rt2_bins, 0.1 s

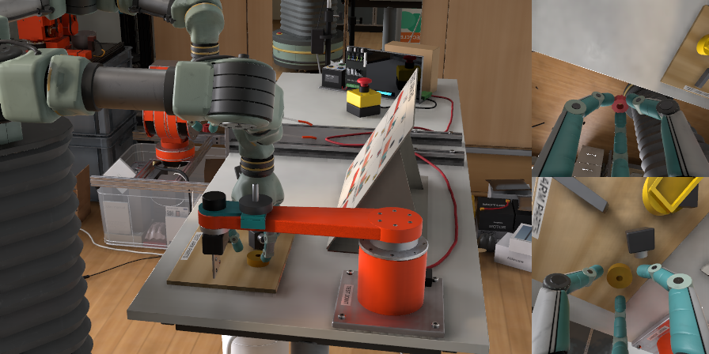R 456 -314 42, 0 0 -100, 68 -73 0, 56, tips 0 -36 146, 31 18 147, -31 18 147. L 580 20 169, 0 0 -100, 0 -100 0, 21, tips 0 18 146, 16 -9 146, -16 -9 147. Base. Camera -361 -1359 723, 58 72 -38, 78 -63 -1

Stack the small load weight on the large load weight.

0 128 128 125 128 128 128 156 128 128 128 128 128 128 128 128 128 128 128 128 128 128 128 244 128 128 128 128 128 128 128 128 128 128 128 128
